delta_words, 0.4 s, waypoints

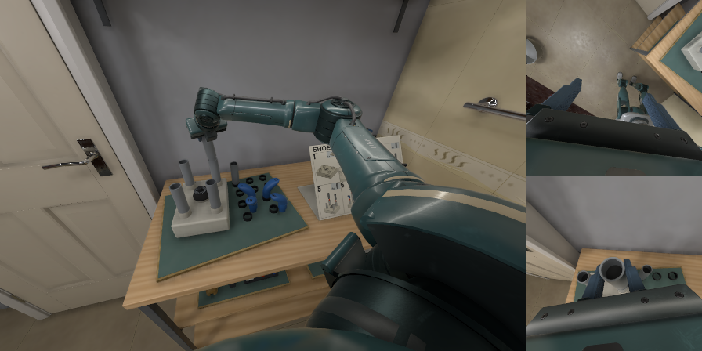R -203 248 585, -34 65 68, 87 -6 50, 34. L -510 54 7, 0 100 0, 75 0 66, 110. Base. Head -41 36. Camera 549, 0 58 81, 100 0 0

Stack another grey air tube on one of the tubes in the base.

R right 12 down 14 tipleft 6 close 10 L down 1 away 2 tipaway 0 B500500500
